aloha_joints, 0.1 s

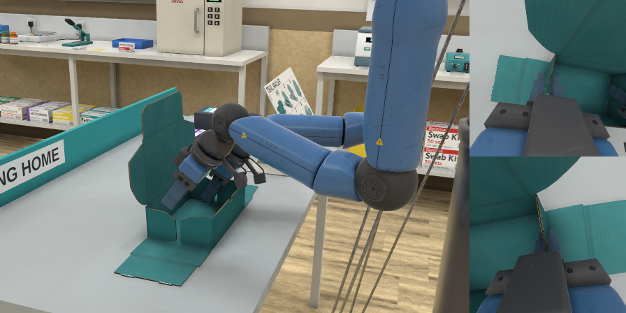R joints -11 -7 96 -7 -61 14, 498 -158 21, 50 -1 -87, -2 -100 0, 7. L joints -22 -7 111 -10 -70 21, 493 91 111, 57 -5 -82, -3 -100 4, 18. Torso joints 734. Base. Camera 84 1049 546, 26 -91 -31, -96 -28 2
[-0.379, -0.130, 1.941, -0.177, -1.222, 0.375, 0.19, -0.192, -0.114, 1.680, -0.122, -1.060, 0.247, 0.07, 0.734, 0.000, 0.000, 0.000]

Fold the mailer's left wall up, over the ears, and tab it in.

[-0.208, -0.133, 1.997, 0.014, -1.368, 0.211, 0.00, -0.192, -0.117, 1.677, -0.122, -1.048, 0.248, 0.00, 0.734, 0.000, 0.000, 0.000]
